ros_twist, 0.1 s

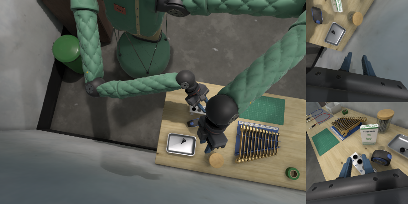R 532 511 105, 37 71 -60, 88 -47 0, 30. L 715 481 328, 55 14 -82, 72 42 55, 31. Camera 693 274 1002, -13 -4 -99, -24 97 0

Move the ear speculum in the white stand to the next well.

right_twist: {linear: {x: -0.003, y: -0.001, z: 0.003}, angular: {x: 0.00, y: 0.00, z: 0.00}}
right_gripper: {position: 0.030}
left_twist: {linear: {x: 0.000, y: 0.000, z: 0.000}, angular: {x: 0.00, y: 0.00, z: 0.00}}
left_gripper: {position: 0.031}
